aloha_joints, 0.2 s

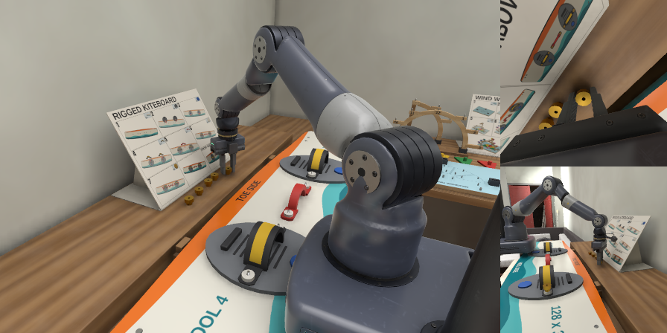R joints 37 71 49 0 60 -2, 550 -369 21, 0 0 -100, -58 -82 0, 27. Torso joints 594. Base. Camera 83 482 477, 37 -83 -42, -91 -42 3
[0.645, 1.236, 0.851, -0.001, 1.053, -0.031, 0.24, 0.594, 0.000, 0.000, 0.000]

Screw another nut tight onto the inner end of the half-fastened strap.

[0.677, 1.168, 0.933, -0.001, 1.041, -0.220, 0.01, 0.594, 0.000, 0.000, 0.000]
